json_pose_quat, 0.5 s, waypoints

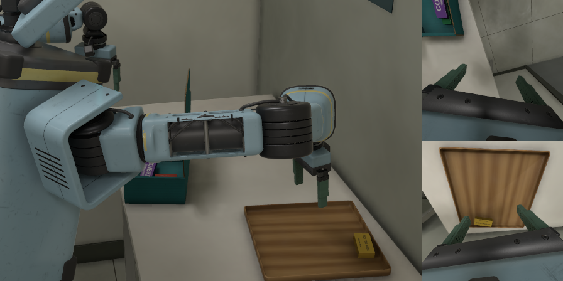R 536 -403 151, 9 -5 -99, 48 88 0, 103. L 560 358 209, -1 1 -100, -42 91 1, 110. Base. Camera -653 -1102 937, 69 58 -44, 65 -76 1
{"right": {"position": [0.536, -0.403, 0.151], "rotation": [0.049, 0.247, 0.968, -0.015], "gripper": 0.103}, "left": {"position": [0.560, 0.358, 0.209], "rotation": [0.002, 0.214, -0.977, -0.004], "gripper": 0.110}, "base": [0.000, 0.000, 0.000]}

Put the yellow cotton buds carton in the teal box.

{"right": {"position": [0.610, -0.523, 0.070], "rotation": [0.064, 0.440, 0.895, -0.031]}, "left": {"position": [0.560, 0.358, 0.210]}}
